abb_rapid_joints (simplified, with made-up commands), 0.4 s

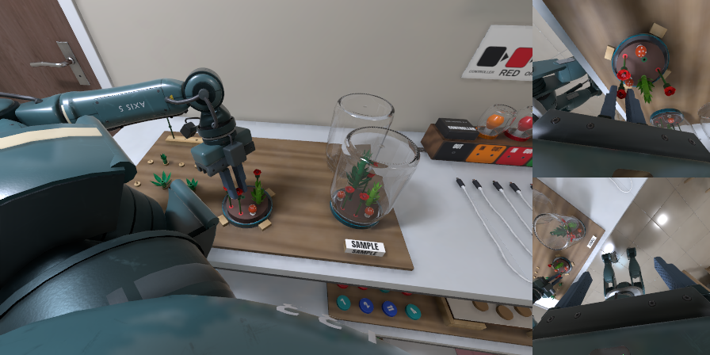R joints 154 13 -126 72 -28 100 -136, 408 -85 1274, 0 0 -100, 0 -100 0, 110. L joints 115 105 -112 134 -80 87 123, 270 345 936, 2 -27 -96, 100 4 0, 16. Torso joints 364. Base. Head 47 44. Camera 86 60 1296, 49 52 -70, 73 -69 0
T_ROB_R: MoveAbsJ [154.4,12.9,-125.7,72.5,-28.4,100.4,-135.6], v10, fine, tool0;
T_ROB_R: g_MoveTo 110.0;
T_ROB_L: MoveAbsJ [114.7,104.6,-111.9,133.8,-80.1,87.1,122.9], v10, fine, tool0;
T_ROB_L: g_MoveTo 16.3;
Set_torso [364.4];
Set_base [0.0,0.0,0.0];
Set_head [46.8,44.1];

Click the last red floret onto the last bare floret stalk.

T_ROB_R: MoveAbsJ [154.3,12.7,-125.7,72.3,-28.4,100.4,-135.6], v10, fine, tool0;
T_ROB_L: MoveAbsJ [114.2,104.5,-112.3,133.9,-80.6,86.2,122.9], v10, fine, tool0;
T_ROB_L: g_MoveTo 12.5;
Set_base [-0.1,0.0,0.0];
